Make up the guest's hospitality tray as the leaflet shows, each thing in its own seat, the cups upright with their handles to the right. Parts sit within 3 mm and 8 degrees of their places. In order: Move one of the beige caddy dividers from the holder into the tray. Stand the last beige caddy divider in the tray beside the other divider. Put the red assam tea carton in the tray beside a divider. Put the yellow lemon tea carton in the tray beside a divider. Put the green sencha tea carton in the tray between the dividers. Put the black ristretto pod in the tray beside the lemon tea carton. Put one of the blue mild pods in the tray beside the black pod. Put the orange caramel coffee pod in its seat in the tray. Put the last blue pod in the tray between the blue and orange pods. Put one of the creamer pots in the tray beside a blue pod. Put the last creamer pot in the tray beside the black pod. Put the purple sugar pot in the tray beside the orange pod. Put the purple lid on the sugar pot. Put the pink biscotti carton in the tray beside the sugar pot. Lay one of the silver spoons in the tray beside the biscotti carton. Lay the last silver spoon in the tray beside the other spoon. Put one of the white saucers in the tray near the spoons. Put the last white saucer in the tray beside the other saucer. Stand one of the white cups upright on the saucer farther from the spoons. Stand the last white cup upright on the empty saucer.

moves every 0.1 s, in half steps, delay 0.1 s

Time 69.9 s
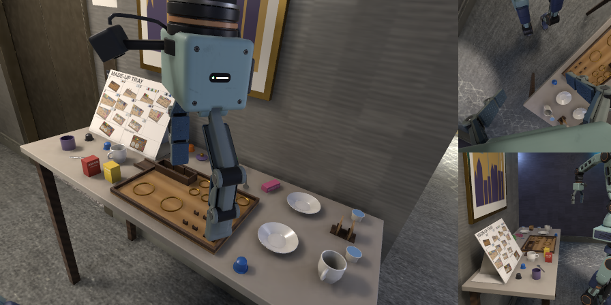C527 R493547316500600500460500591138e408453317

hold
B502499504
B507495514
B515491528
B523487541
B529484552
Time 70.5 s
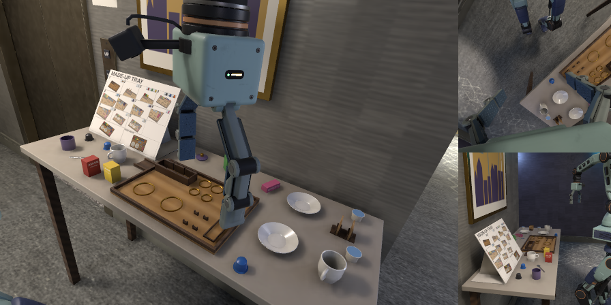C527 R497547322500600500454500589138e411453317

B534481561
B537479568
B540478573
B541478574
B540479571
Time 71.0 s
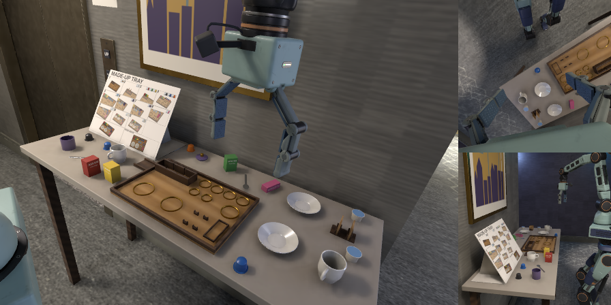C527 R512547349500600500434500575138e429453323

B538480568
B534482562
B528485552
B522488541
B515491528
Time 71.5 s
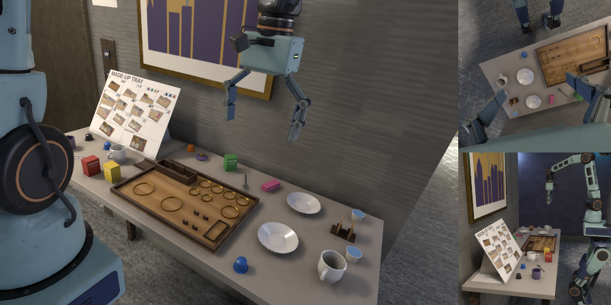C527 R519547377500600500418500557138e445453333

B507495513
hold
hold
hold
hold
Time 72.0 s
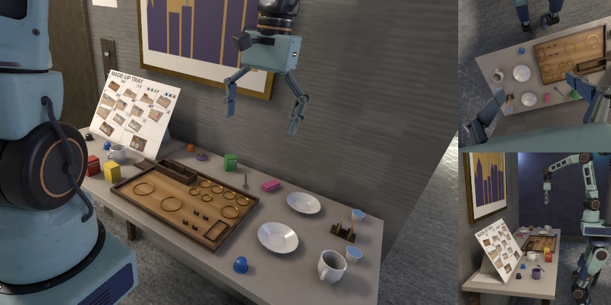C527 R520547381500600500416500554138e448453335

R503498500500500500460
R510486502500500500460
R523476501501500499460
R548482502
R572496505503500497500
R592508509503500497460
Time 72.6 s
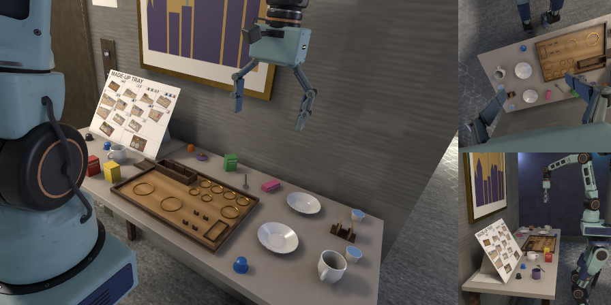C527 R525543381501600501416500554130e450454339

R597514506503500497460
R602520505504500496460
R603528506504500496460
R599534508504500496460
R596540507504502496460
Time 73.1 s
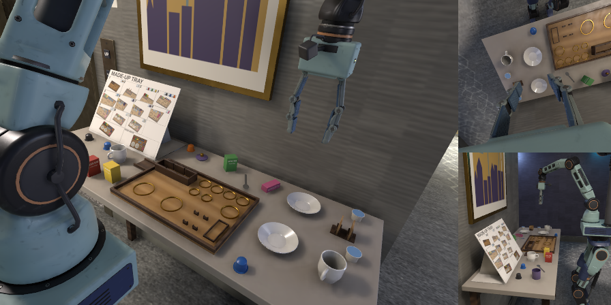C527 R552547383502600504416500554060e466464357

R593548507506502495471
R590554507506500495500
R583560505504500496500
R579566507504500496500e566562516
R573572506506500495500
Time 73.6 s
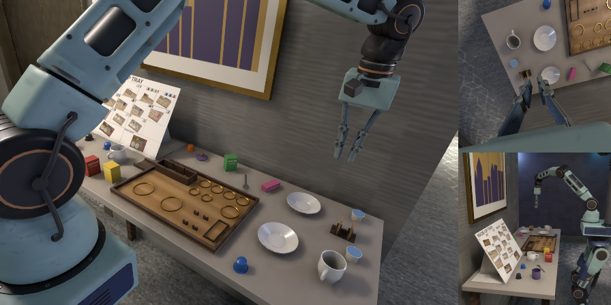C527 R577561384504600507416499555017e488479363

R568578506
R559584506504500496500
R552590507506502495500
R544592506
R534592504503500494500
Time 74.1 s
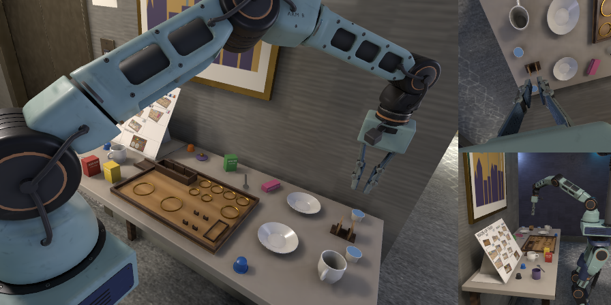C527 R594584385506599511416499555017e504497364

R522586504503500494500
R513574502504500496500
R507554502e507524505
R503536503e501516507
R500518503e498506504
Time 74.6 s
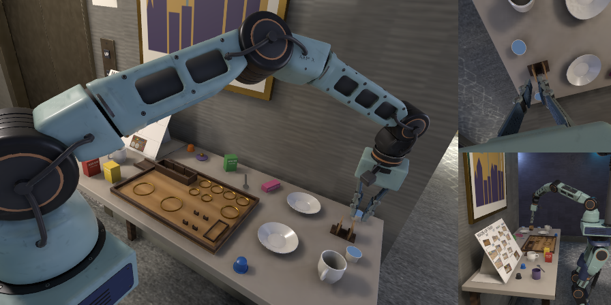C527 R600605385509599514416500555017e511509364

R500506500501500499500e497500503
Re497498503
hold
R499502501
R499514501
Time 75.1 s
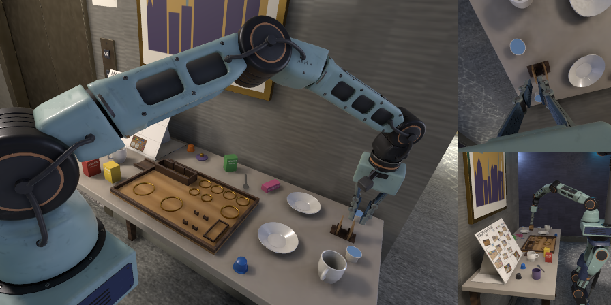C527 R600607386510598515416500555017e511509365

R499526501499498501500
R499532501
R500530500500498500500
R500524500
R500518500
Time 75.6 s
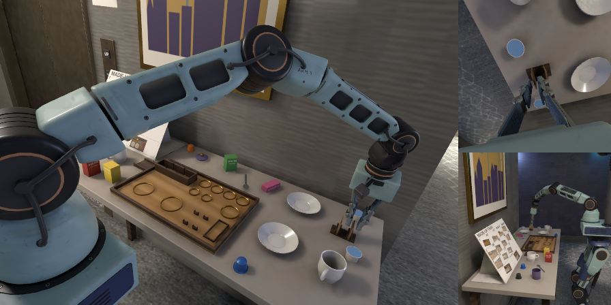C527 R600614386509599514416500554017e512513365

R499510501
hold
hold
hold
R500500500500500500483
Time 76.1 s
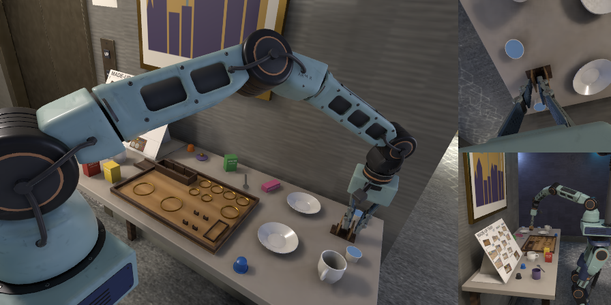C527 R600616386509599515416500554017e512514366

hold
hold
hold
hold
hold
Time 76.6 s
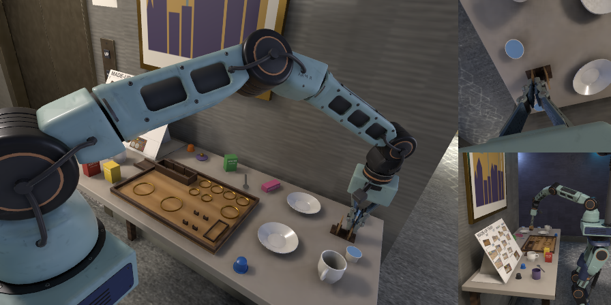C527 R600616386509599515416500554003e512514366

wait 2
R500482500
R500464500
R500450500
R497446500
R481450506
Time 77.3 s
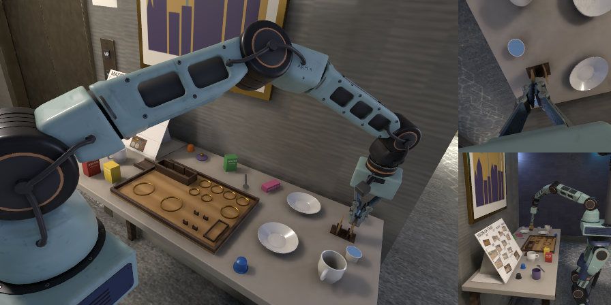C527 R600609386509598515416500554003e511510365

R462460515
R438476527
R416492536
R405500541e430448534
R402500541e429454532
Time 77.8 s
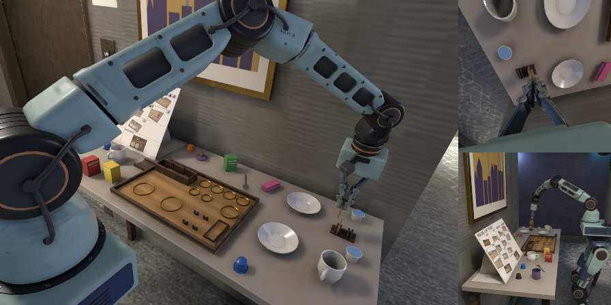C527 R587601392510598515416500554003e500496369

R403500539
R403500539
R403500539
R403500542
R406500539
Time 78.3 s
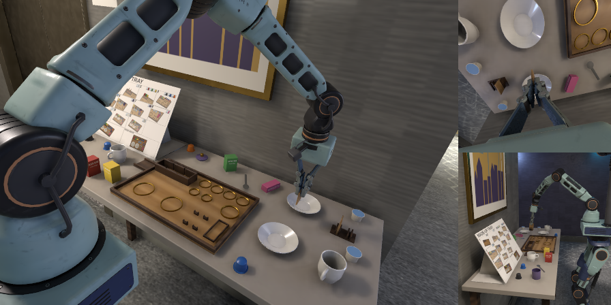C527 R560601403510598515416500554003e481484375

R405500538499498501500e436476513
R403500539e434480511
R403500542e437480506
R406500539e439482504
R403500539e440484503
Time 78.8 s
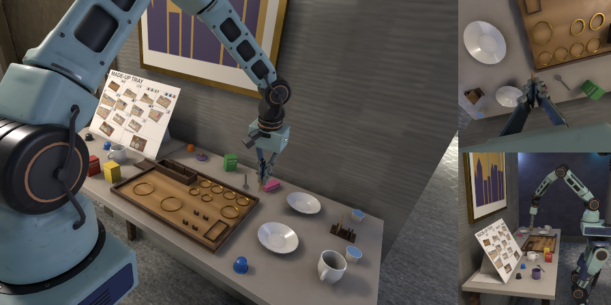C527 R534601414510599514415501553003e463477377

R403500539e442488501
R402500541e441490500
R403500542e441492500
R403500539e442496501
R406500539e443498500
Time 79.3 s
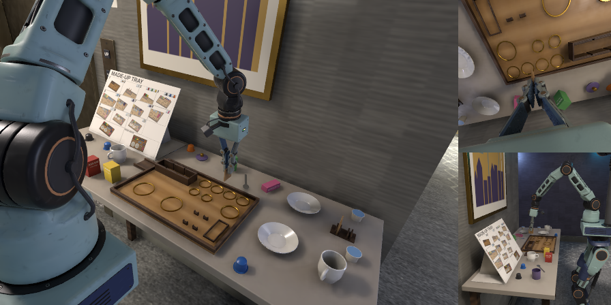C527 R507601426509599514415501553003e446473378

R406500539e445500499
R403500539e445502499
R408500538e446506500
R418504534e453508502
R429510529500498503500e463510504
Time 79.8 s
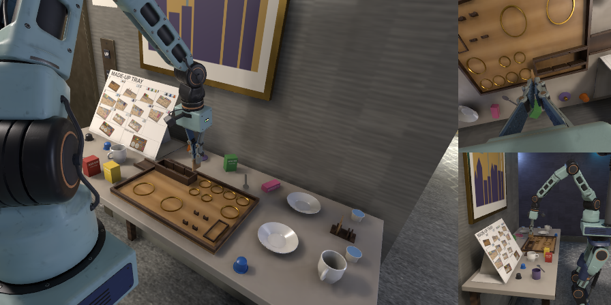C527 R481601437509599514415501553003e430473377

R454516520
R475520512501500501500
R490514504
hold
R500500500
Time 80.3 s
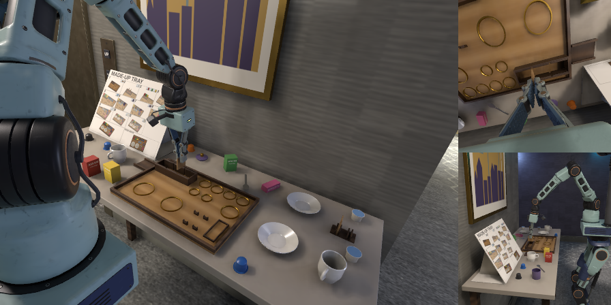C527 R470605442509599514415500553003e424476379

hold
hold
R501506501493500504500
R503512503487500506500
R503514503
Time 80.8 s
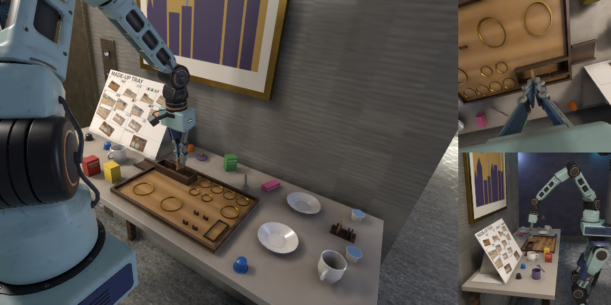C527 R470605442506599511415500553003e425477380

R500510500
R500504500
R501502501
R501506501501500499500
R499508499506500497500
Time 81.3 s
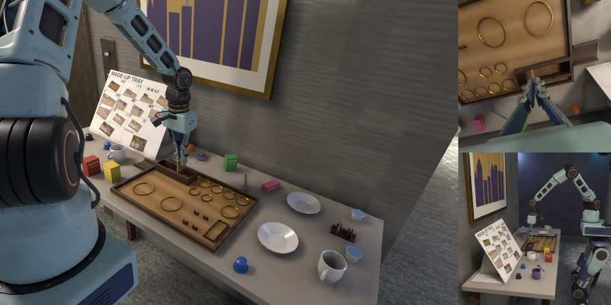C527 R470607442506599509415500553003e426480383

R499508499
hold
hold
hold
R497512497506500497500
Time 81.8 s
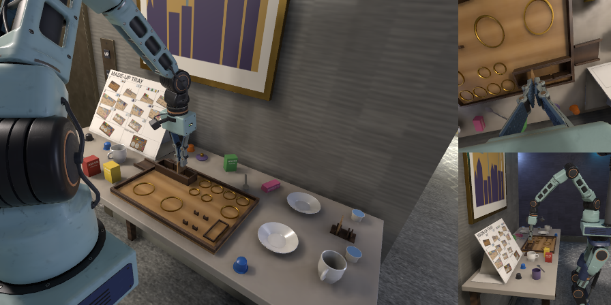C527 R470609442507599511415500553003e426479383

R496524496509500495500
R497528497
R500526500501500499500
R500518500
R500506500500500500510
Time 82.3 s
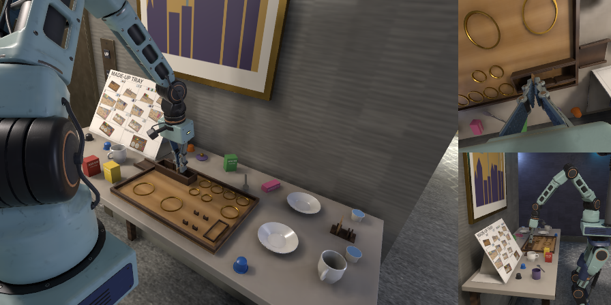C527 R470615442509598515415500553003e426480384

R500500500500500500508
hold
hold
hold
hold
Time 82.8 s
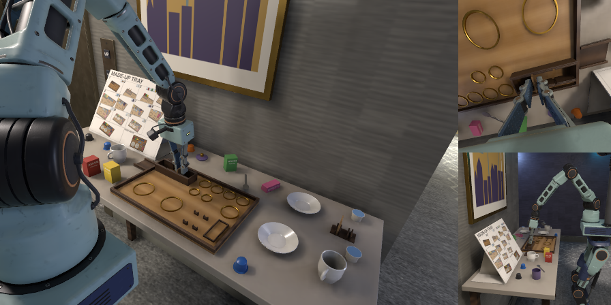C527 R470615442509598515415500553014e427481384

hold
hold
hold
R500482500
R500464500500500500503
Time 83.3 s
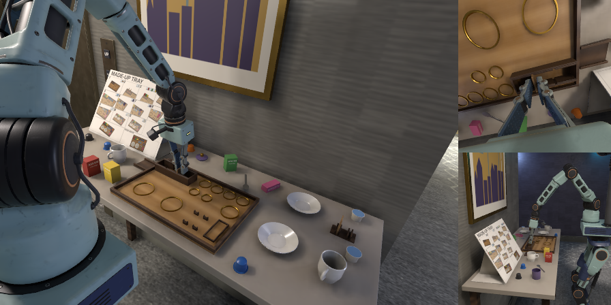C527 R470615442509598515415500553014e427481384

R503452497
R513450494
R542462484499502501500
R572476472496502501500e533490494
R589490465e547496504
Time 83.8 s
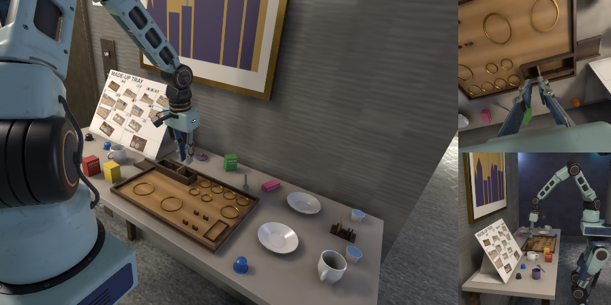C527 R476603439509599514415500553017e427475378

R595496462497500503500e555500507
R595500462497500503500
R595502462496500501500
R595500462496500501500
R597500461496500501500
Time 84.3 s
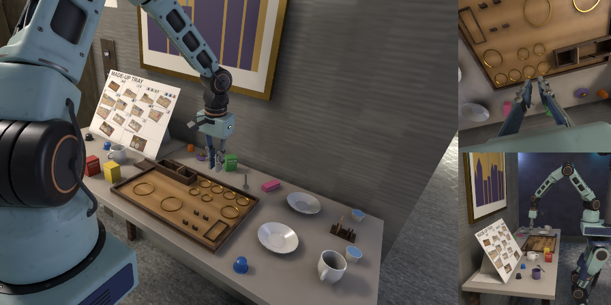C527 R502602428507599511416500553017e442475380

R598500462
R597500461496502501500
R594500461e555522510
R597500461496500501500
R594500463
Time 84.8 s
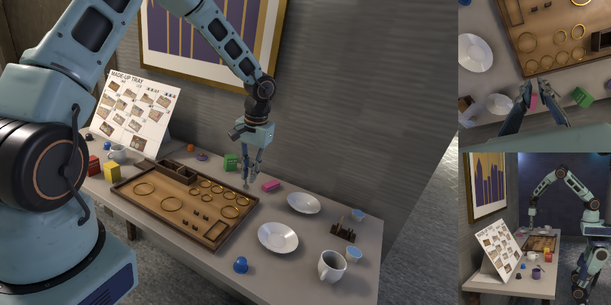C527 R528602417505600508416500554017e459479381

R597500461497502500500
R595500462496502501500
R595500462
R597500461499500501500e565540495
R595500462499500501500
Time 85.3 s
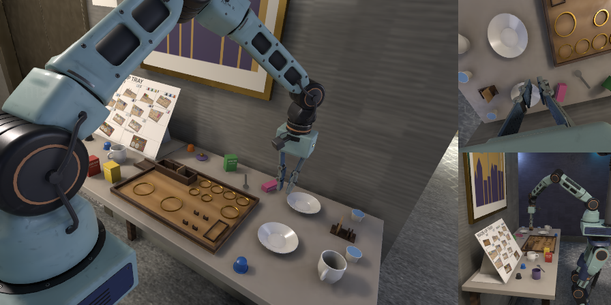C527 R555602406503600504416500554017e477487381

R594500463496500501500
R597500461
R595502462497502500500
R594502463497502500500
R582510469497500500500
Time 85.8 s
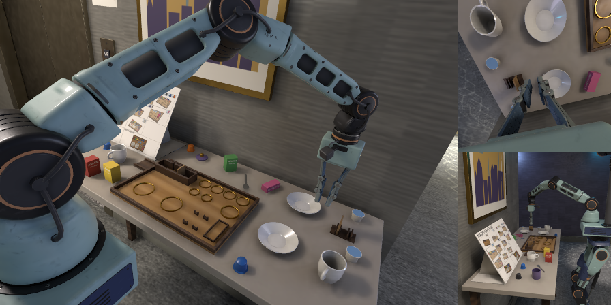C527 R581602395501600501416500555017e497501376

R565518473
R542524484500500500500
R522526494
R507516499499500499500
hold
